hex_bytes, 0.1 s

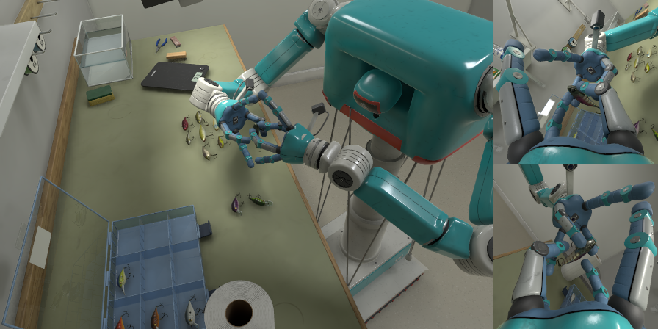R -21 534 615, 58 -1 -82, -81 -12 -57, 30, tips 0 -22 123, 90 0 113, 0 21 123, -92 0 112. L -11 512 611, -82 -3 57, 57 11 82, 11, tips 0 11 123, 87 0 115, 0 -14 123, -87 0 115. Camera 801, -5 71 70, 100 7 0

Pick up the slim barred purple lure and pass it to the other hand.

7FF7FA7898008008009F680079880080E8007F280086A8007F68007F47F68027A38297DA7C0FFF800800800800800800800800800800800800
